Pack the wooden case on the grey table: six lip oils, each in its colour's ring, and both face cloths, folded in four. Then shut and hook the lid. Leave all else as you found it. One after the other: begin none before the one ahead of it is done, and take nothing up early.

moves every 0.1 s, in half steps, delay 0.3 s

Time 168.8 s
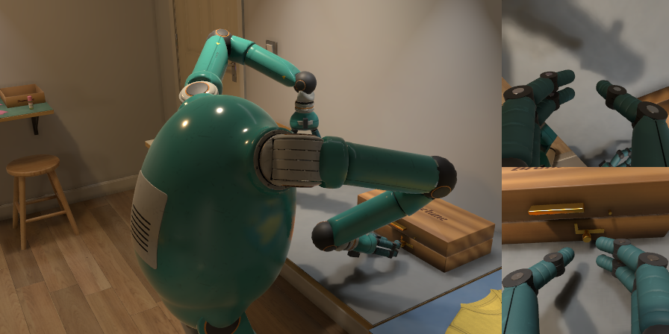C523 R589695569580538546550499413024t500479645i512520646m488520646e598627524 L539662656500600500600500501024t500521646i512480647m488480647e474578684

R533514515e504508469
R527514513e502506481
R521510512t500503500i500497500m500497500
R512504508t500504500i500496500m500496500
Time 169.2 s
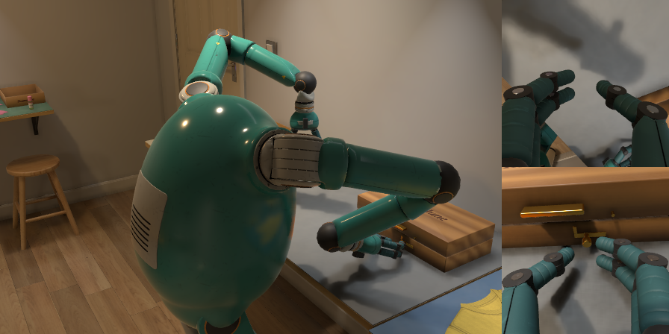C523 R593698572580538546550500413024t500479645i512520646m488520646e598629519 L539662656500600500600500501024t500521646i512480647m488480647e474578683

Rt500504500i500496500
Rt500504500i500496500m500496500
Rt500504500i500496500m500496500
Rt500504500i500496500m500496500
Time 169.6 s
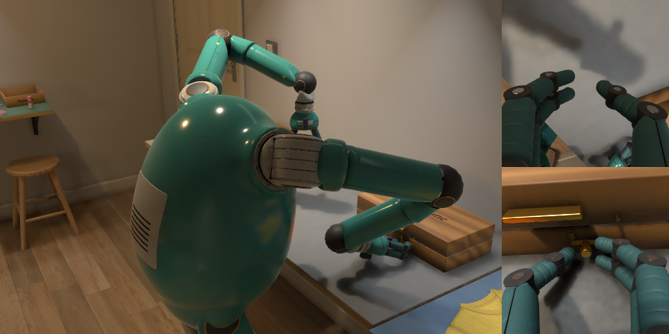C523 R598700574580538546550500413020t500481645i512518646m488518646e599629517 L539662656500600500600500501024t500521646i512480647m488480647e474578684

Rt500504500i500496500m500496500
Rt500504500i500496500m500496500
Rt500502500i500496500m500496500
Rt500499500i500501500m500496500
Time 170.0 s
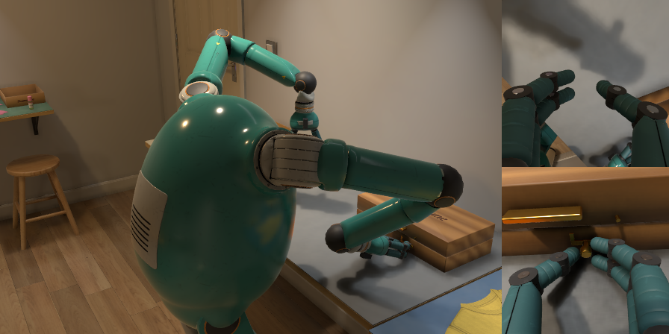C523 R598700574580538546550500413011t500485645i512514646m488514646e599629517 L539662656500600500600500501024t500521646i512480647m488480647e474578684

Ri500501500m500496500
Rm500496500
Rm500496500
Rt500504499i500497499m500499499
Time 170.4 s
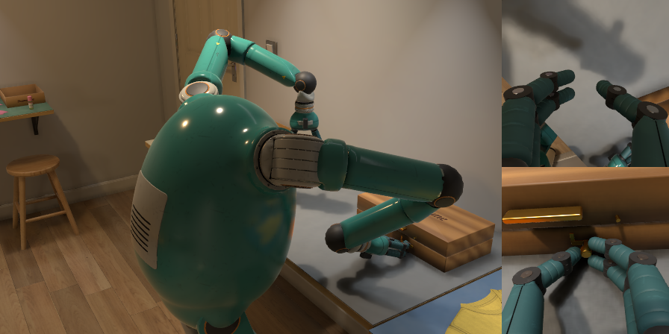C523 R598700574580538546550500413007t500487646i512512647m488510646e599629517 L539662656500600500600500501024t500521646i512480647m488480647e474578684

R500500500502500501500
R500496500509504504500i500496499
R501490498519510511500
R503484495531514519500
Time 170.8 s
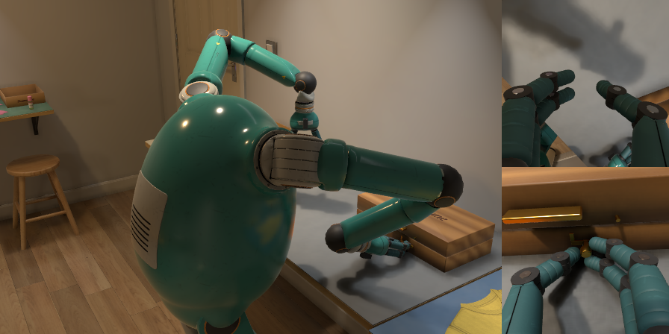C523 R598700574580538546550500413006t500486645i512512647m488506646e599629517 L539662656500600500600500501024t500521646i512480647m488480647e474578684

R504480491542518524500i500499500m500499500
R508482488545522526500
R509484485545522526500i500499499
R511488481544522525500
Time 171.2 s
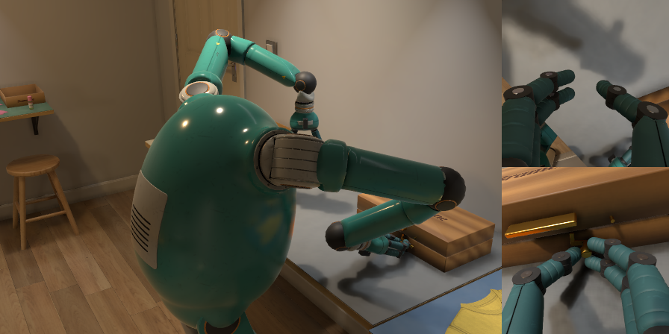C523 R598698574580538546544516412004t500487645i512510646m488506645e599630513 L539662656500600500600500501024t500521646i512480647m488480647e474578684

R514494480540520523500
R513498482533516520500
R509500486524512514500
R505502494512506508500i500499500
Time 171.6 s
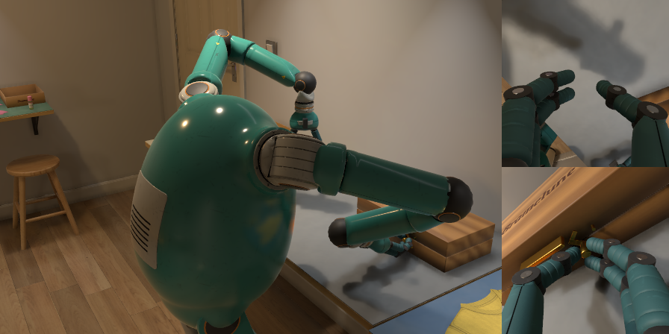C523 R599694571580538547523552418004t500487646i512509646m488506646e599632502 L539662656500600500600500501024t500521646i512480647m488480647e474578684

hold
hold
hold
Ri500501500m500501500
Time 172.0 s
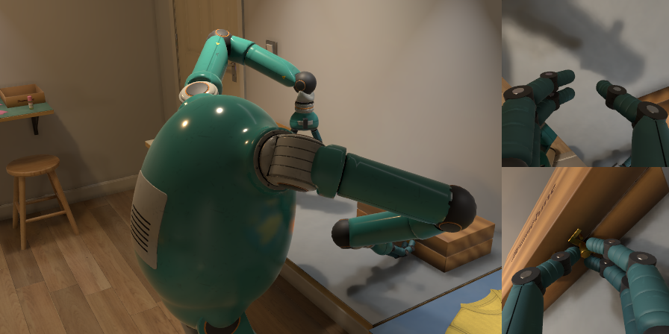C523 R601693568580538547510569428004t500486646i512509645m488506646e598633495 L539662656500600500600500501024t500521646i512480647m488480647e474578684

Rt500500499i500504501m500506501
Rt500496500i500508501m500511501
Rt500495500i500508501m500511501
Rt500495500
Rm500504500
hold
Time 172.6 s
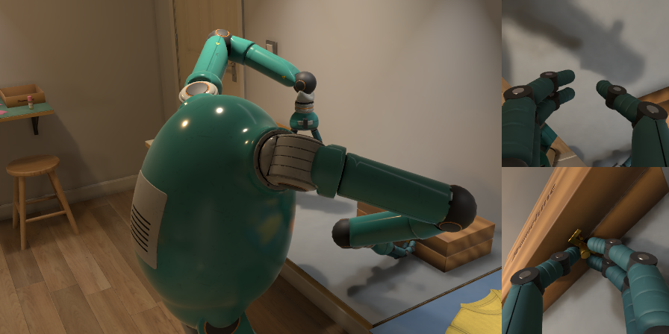C523 R601694568580538547509569428009t500485645i512512646m488510646e598632495 L539662656500600500600500501024t500521646i512480647m488480647e474578684

Rt500501500
R489496495t500494500i500508500m500508500
R471488486
R464482483492496494500i500506500m500506500
